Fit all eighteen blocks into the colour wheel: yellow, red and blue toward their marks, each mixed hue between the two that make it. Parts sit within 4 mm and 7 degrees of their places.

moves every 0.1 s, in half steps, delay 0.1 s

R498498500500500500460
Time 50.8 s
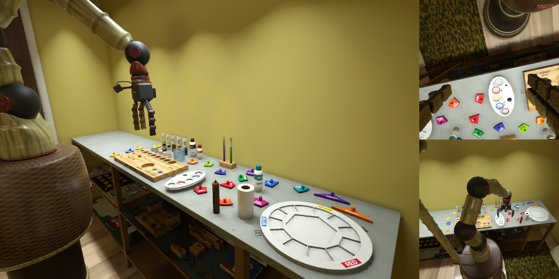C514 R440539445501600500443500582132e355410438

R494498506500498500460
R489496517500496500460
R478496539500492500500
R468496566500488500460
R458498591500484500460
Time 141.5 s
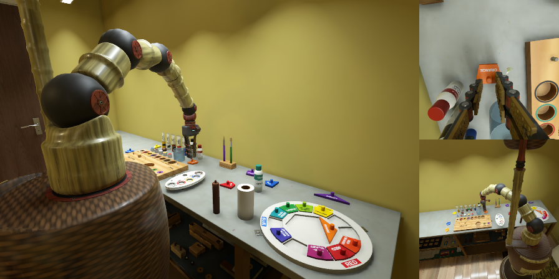C514 R472597553500600499423499436024e451472467

R500500496
hold
hold
R500498496
hold
hold
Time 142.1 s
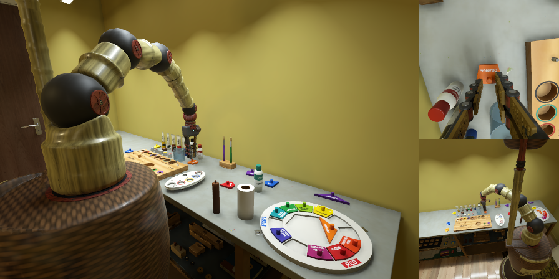C514 R472597553500600500423500436024e451471467

hold
R500512498
R500524498
R498532498
R498528498502500498476
R500516498
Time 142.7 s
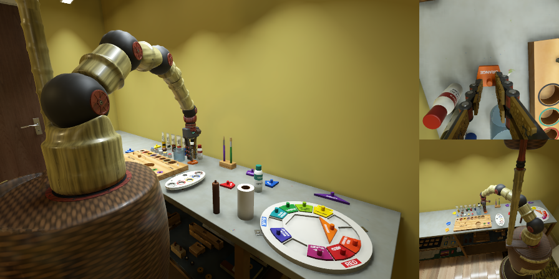C514 R472601553500600500423499436024e451474468

R500506496
Re502526502
hold
hold
hold
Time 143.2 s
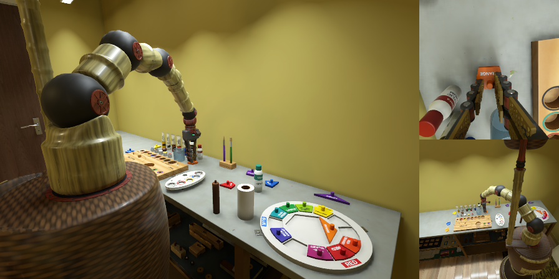C514 R472603553501600500423500436017e451476468

hold
hold
hold
R500496496
R500482496
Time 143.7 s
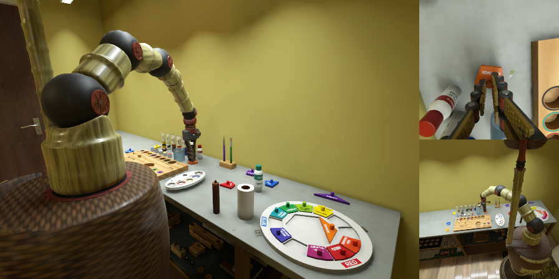C514 R472603553501600500423501436009e451476468

R500464496
R507438486500506500500
R520418471498512500500
R539404450498520500500
R556404426498530502500
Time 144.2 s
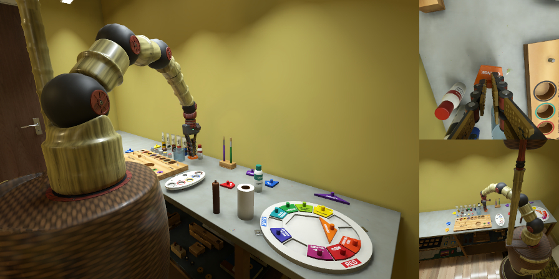C514 R474592551501600501421501439009e451466464

R568406408500538502500
R578412397500544500500
R582434393498546500500
R582458393496546500500
R582484393496544500500
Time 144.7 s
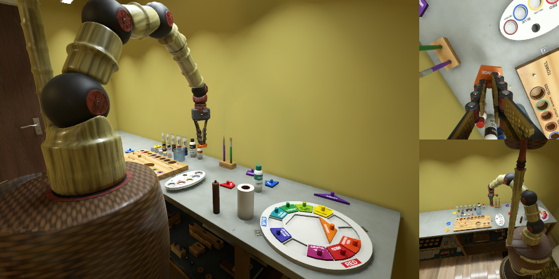C514 R492569529500600502405501468009e458443446

R582496393498544500500
R581502391498546500500
R581500391498546498500
R582498393498546498500
R582500393498546498500
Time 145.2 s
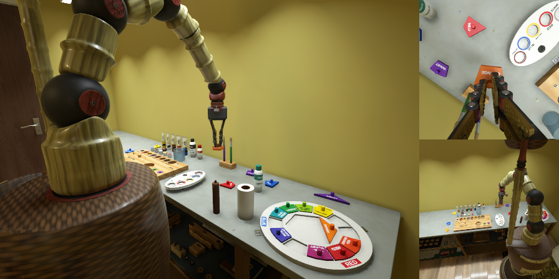C514 R513567502500600501400500508009e467435431

R582500393498544500500
R582502393498544500500
R580500395500546498500
R580502395500546498500
R580502393498544498500
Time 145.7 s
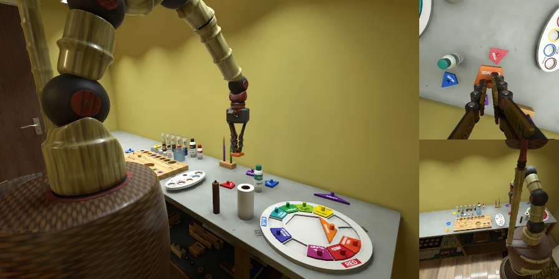C514 R534567475500600501411499546009e476431417

R582500393498544500500
R584500395498546500500
R582500395498546498500
R582502393498544498500
R580500393500544498500
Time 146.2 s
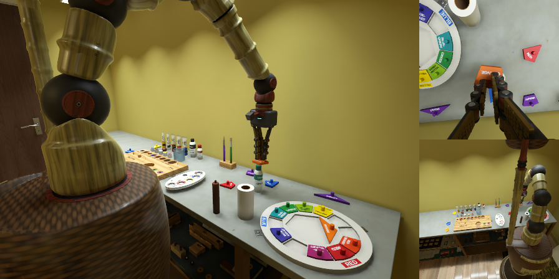C514 R554567448499600500437499578009e486431405

R582502393500544500500
R582502395498544498500
R582502395498546498500
R582504395498546498500
R582522395500544500500
